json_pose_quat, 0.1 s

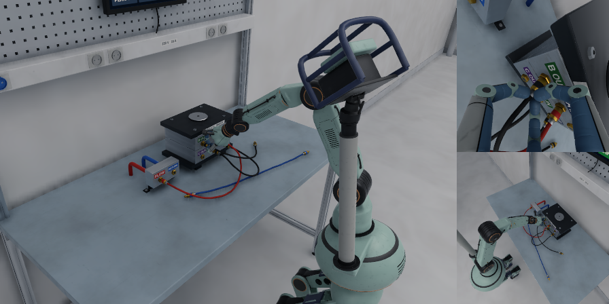R 611 11 138, 67 -6 -74, 28 -90 34, 9, tips 0 -14 132, 8 5 129, -9 9 132. Base. Camera -280 1257 1009, 46 -73 -51, -83 -55 4
{"arm": {"position": [0.611, 0.011, 0.138], "rotation": [0.110, 0.911, 0.197, 0.346], "gripper": 0.009, "thumb": [0.000, -0.014, 0.132], "index": [0.008, 0.005, 0.129], "middle": [-0.009, 0.009, 0.132]}, "base": [0.000, 0.000, 0.000]}

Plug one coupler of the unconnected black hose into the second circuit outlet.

{"arm": {"position": [0.610, 0.012, 0.139], "rotation": [0.110, 0.910, 0.198, 0.346], "gripper": 0.028, "thumb": [0.000, -0.022, 0.133], "index": [0.018, 0.011, 0.132], "middle": [-0.018, 0.012, 0.132]}}
